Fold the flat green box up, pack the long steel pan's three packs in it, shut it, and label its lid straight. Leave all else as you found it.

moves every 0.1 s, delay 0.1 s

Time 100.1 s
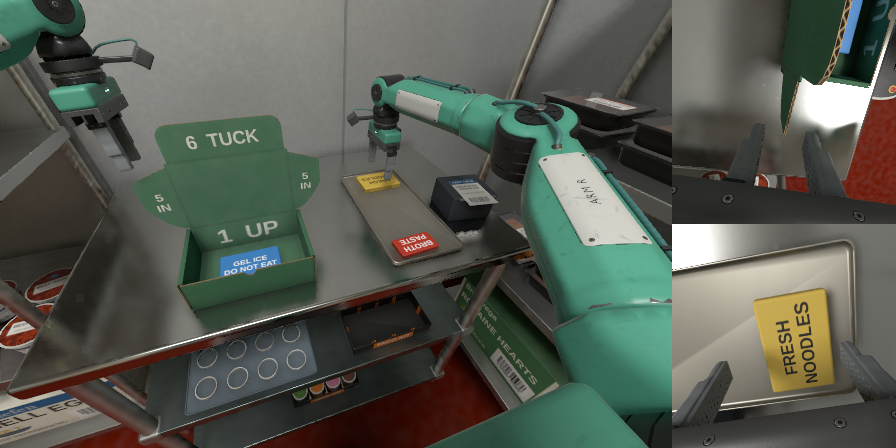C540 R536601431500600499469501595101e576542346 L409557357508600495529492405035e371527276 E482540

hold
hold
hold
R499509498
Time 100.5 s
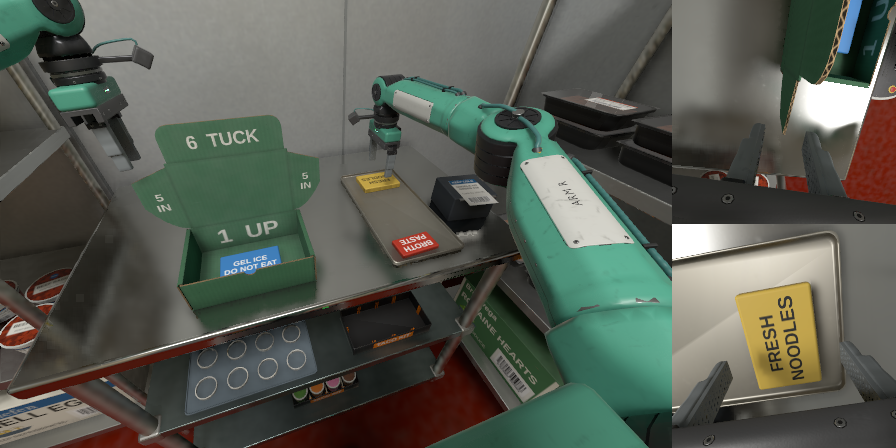C540 R536601434500600500469500595101e570544347 L409557357508600495529493405035e371527276 E482540

R500520498501501500500
R501526498
R501525499
R500520498
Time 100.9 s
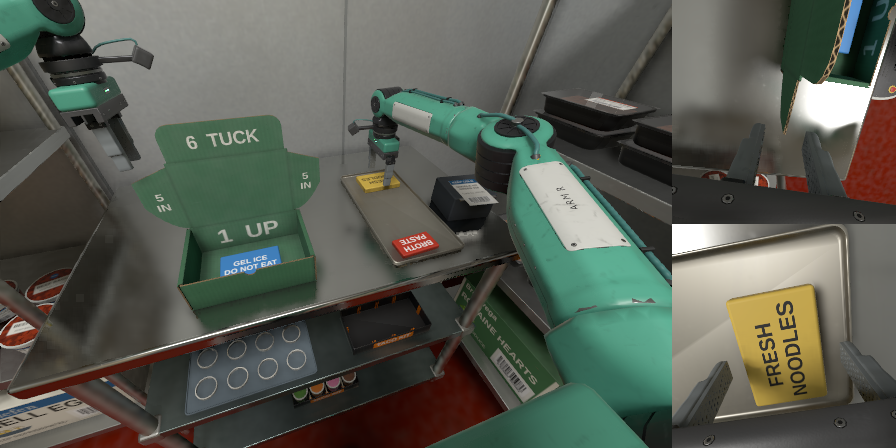C540 R536610434500600500470500595101e571548347 L409557357508600495529492405035e371527276 E482540

R500514498
R500507498
hold
hold
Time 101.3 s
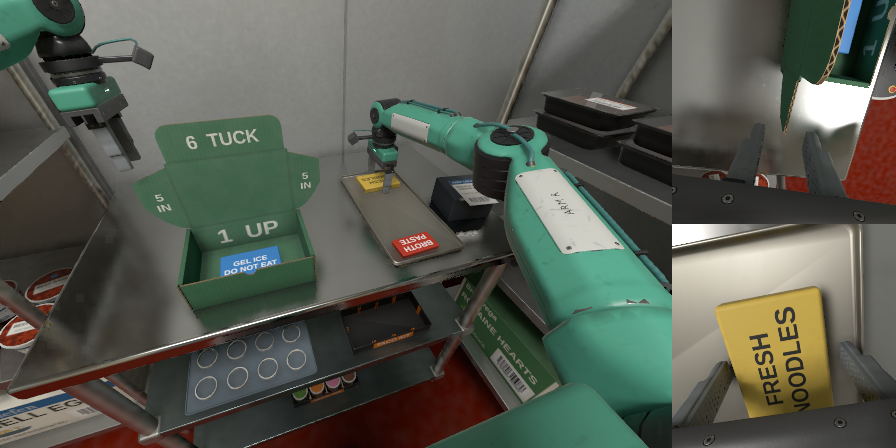C540 R536616434500600500470500595101e572551348 L409557357508600495529492405035e371527276 E482540

R500499498500500500476
hold
hold
hold
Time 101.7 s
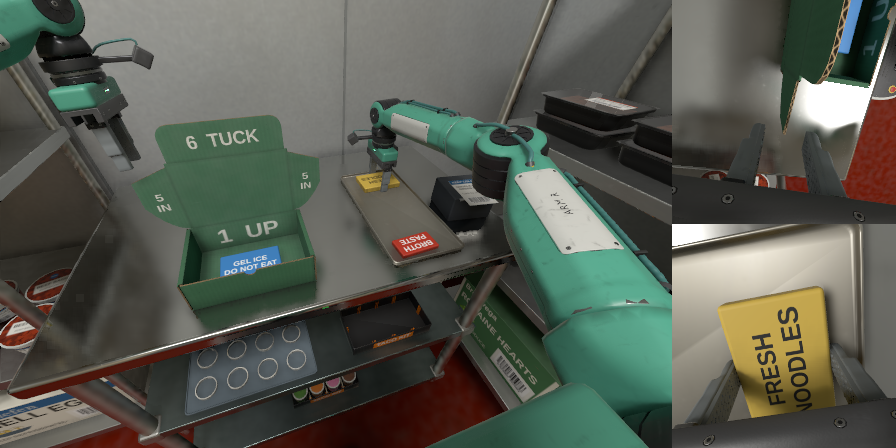C540 R536616434500600500470500595080e571551348 L409557357508600495529492405035e371527276 E482540

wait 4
R501499498
hold
hold
hold
R501489498
R500477496
R497464487e509480495
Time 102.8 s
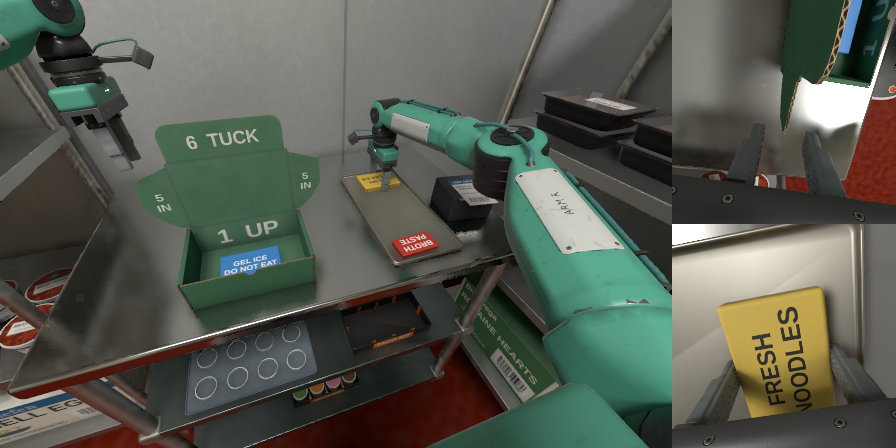C540 R537615434500600500470500595080e572551347 L409557357508600495529492405035e371527276 E482540

R493459475e519474493
R490467460e530475490
R487481449e534480488
R486489444
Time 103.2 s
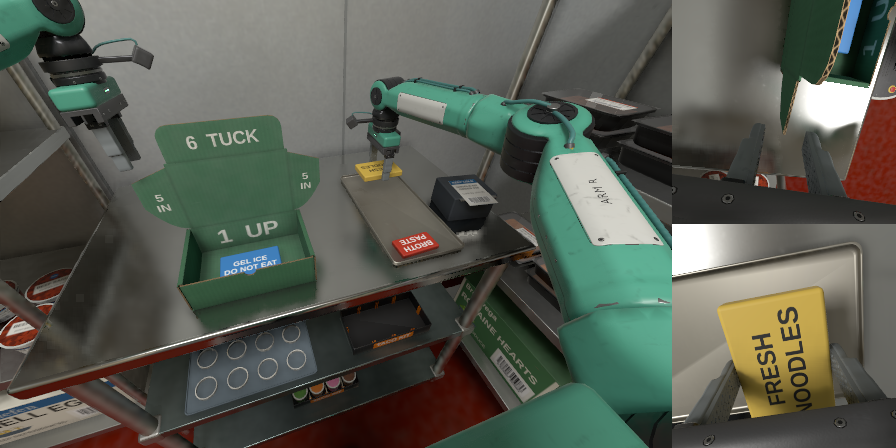C540 R534600425500600501470499595080e582540344 L409557357508600495529492405035e371527276 E482540

R485490444
R485490445
R485490445e518490490
R485490444e514489491
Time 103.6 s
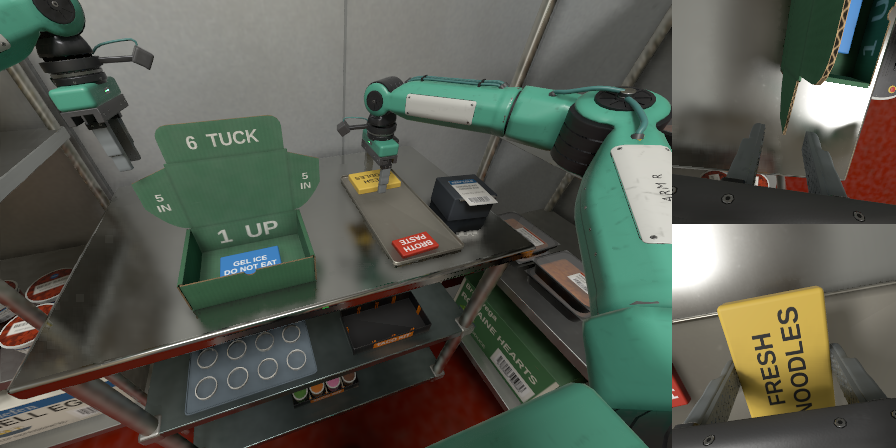C540 R528597402500600501470499595080e596535338 L409557357508599495529492405035e371527276 E482540

R485490444e511491492
R484490444e508492493
R482490445e504492495
R475491449e494491500
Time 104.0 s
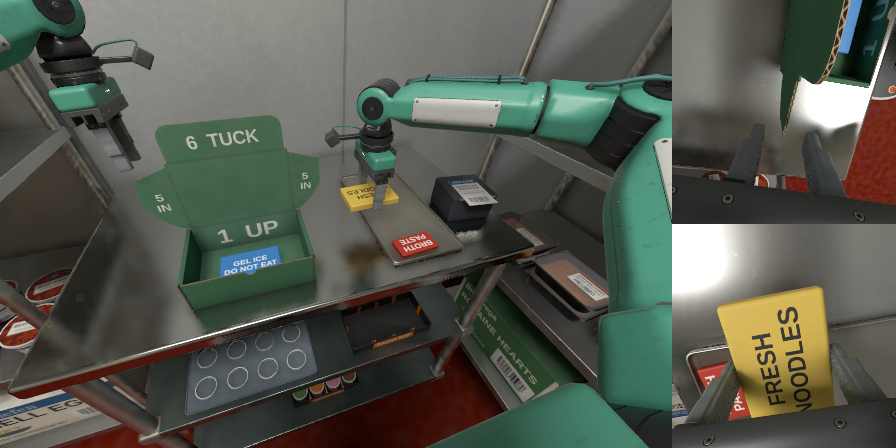C540 R521593379500600501470499595080e602530334 L408557358508600495529492405035e371527277 E482540

R467492456499501500500e481490506
R456494466e467491512
R449496476e456490514
R445498481e450491514
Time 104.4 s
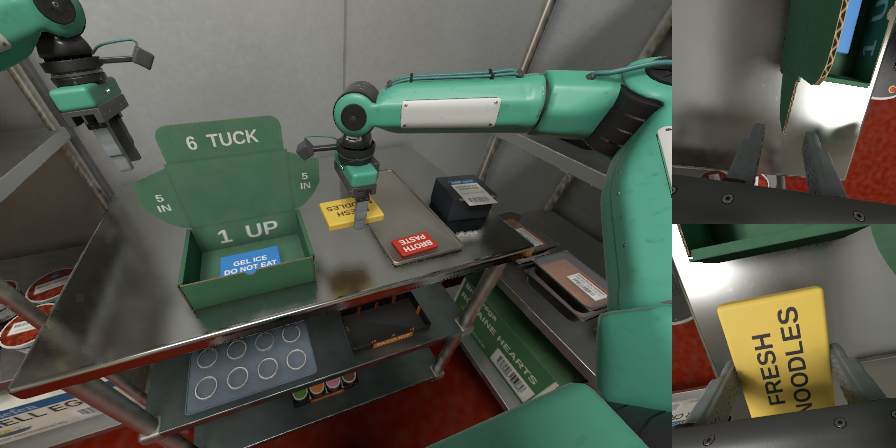C540 R508590362500600501471499596080e596526336 L408557358508600495529493405035e371527277 E482540

R445497483e448492512
R446497483e447497511
R446497483e447498508
R446498483e446498505
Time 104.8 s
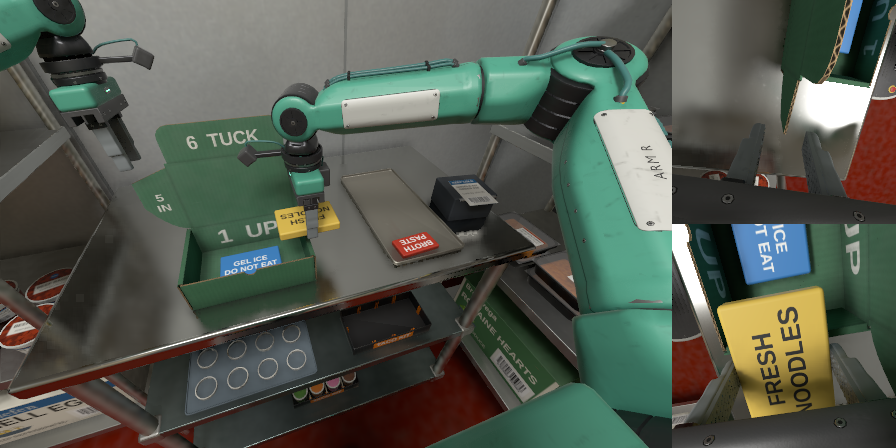C540 R484589355500600501471499596080e575522340 L409557358508600495529492405035e371527277 E482540

R447499484e447499502
R454508486e453505501
R463519488e461512502
R480531493e476518505
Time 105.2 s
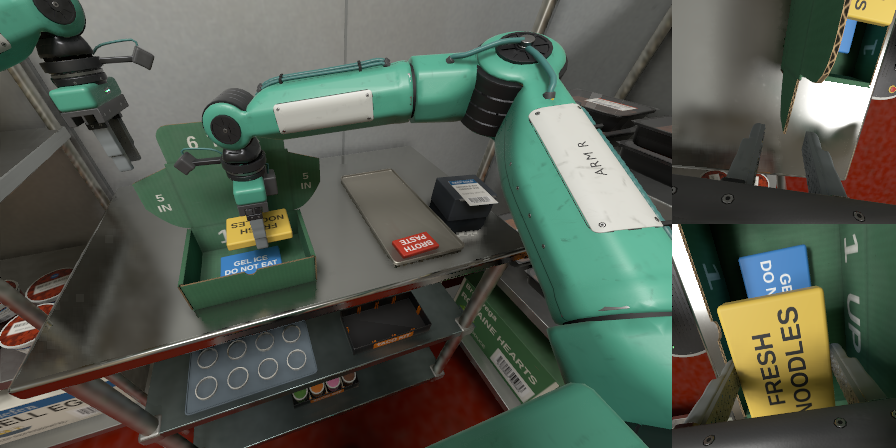C540 R462590349500600501471499596080e554521342 L409557358508600495529492405035e371527277 E482540

R494538498e488522507
R502538500e495520506
R502531500e496518505
R501521499e497514504
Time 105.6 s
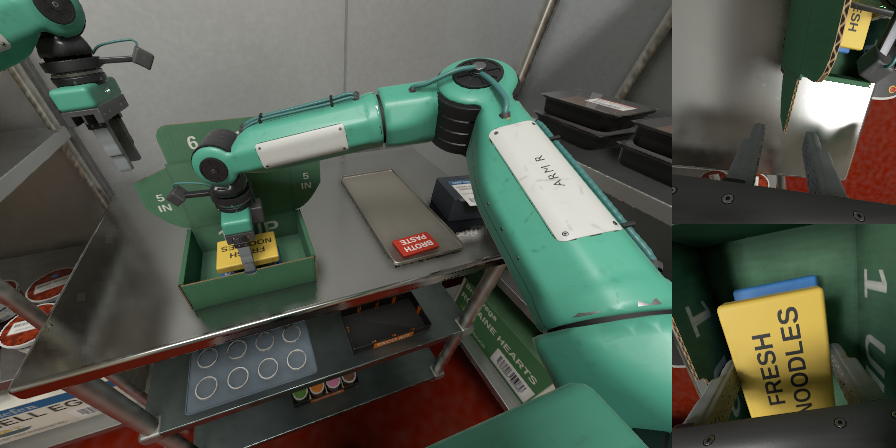C540 R457606347500600501471499596080e547529343 L409557358508599495529492405035e371527277 E482540

R501513499e498508502
R501505499
hold
hold
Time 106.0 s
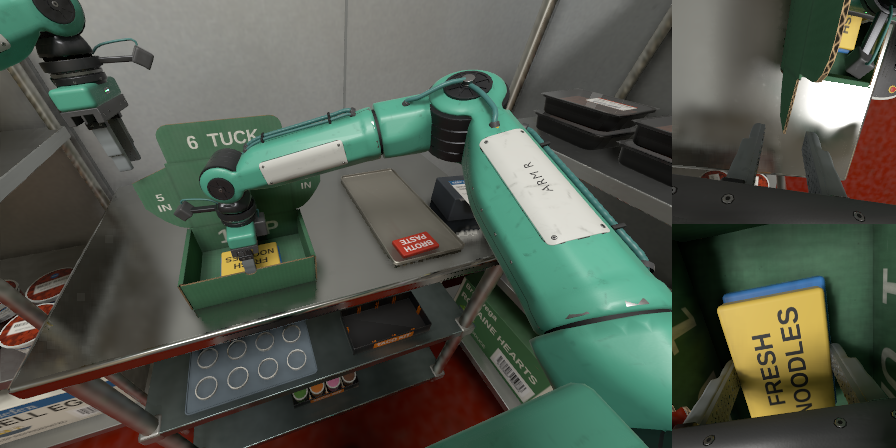C540 R457612347500600501471499596080e546532344 L409557357508600495529493405035e371527277 E482540

hold
R501499500
hold
hold
R501499499
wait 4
R501499499500500500513
hold
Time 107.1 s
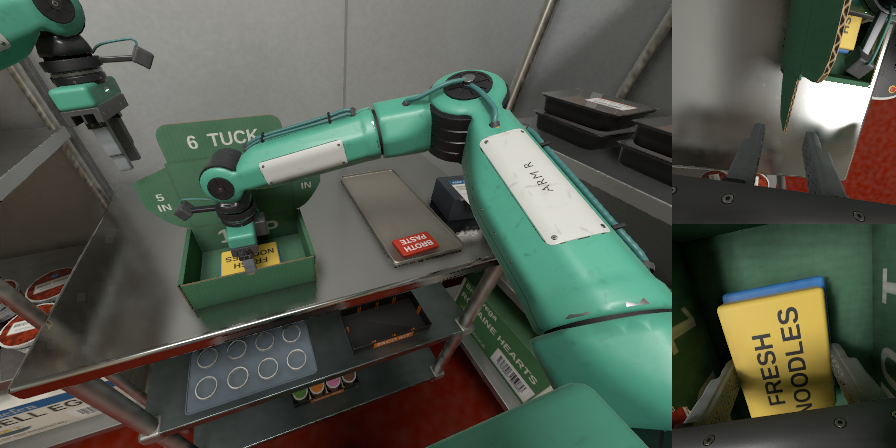C540 R457612347500600501471499596080e546532344 L409557358509599495529492405035e371527277 E482540

hold
hold
R501497499
R501489499
R501478500
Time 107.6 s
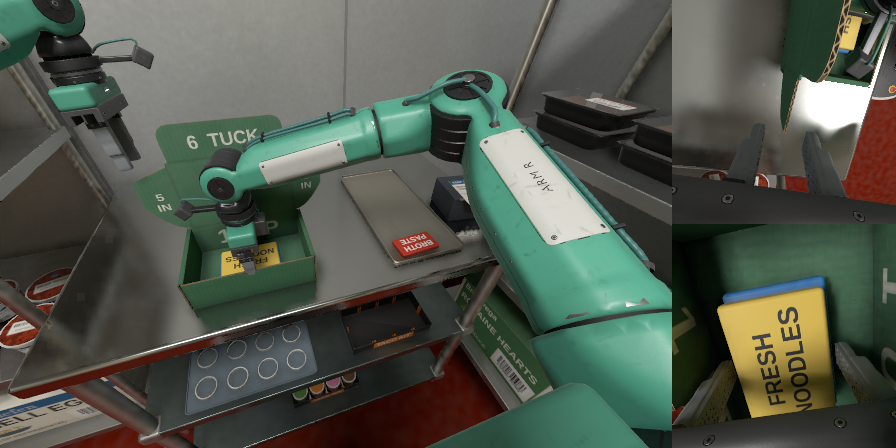C540 R457612347500600501471499596093e546532344 L409557358509599495529492405035e371527277 E482540

R502461500
R505451500500503500517e507478493
R516454503500511500500e516476493
R529467506500520500500e527481495
